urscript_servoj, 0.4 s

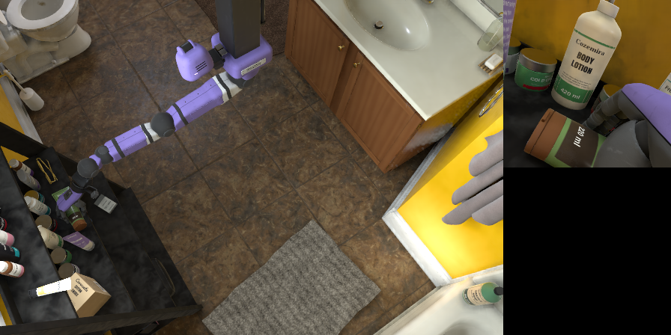R joints 1 74 27 -19 -48 25, 851 84 22, 23 29 -93, 97 -3 23, 44, tips 17 16 122, 21 74 123, 4 75 123, -13 78 119, -28 82 106. Torso joints 8. Base. Camera 489 849 1605, -20 -32 -92, -84 55 -1
servoj([0.0155, 1.2987, 0.4641, -0.3315, -0.8295, 0.4445])
rq_move(135)
set_thumb([0.017, 0.016, 0.122])
set_index([0.021, 0.074, 0.123])
set_middle([0.004, 0.075, 0.123])
set_ring([-0.013, 0.078, 0.119])
set_little([-0.028, 0.082, 0.106])
set_torso([0.008])
set_base([0.000, 0.000, 0.0000])

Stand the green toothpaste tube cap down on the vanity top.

servoj([0.0172, 1.2909, 0.5002, -0.3428, -0.8534, 0.4576])
rq_move(176)
set_thumb([0.017, 0.046, 0.113])
set_index([0.020, 0.054, 0.119])
set_middle([0.004, 0.062, 0.120])
set_ring([-0.012, 0.073, 0.119])
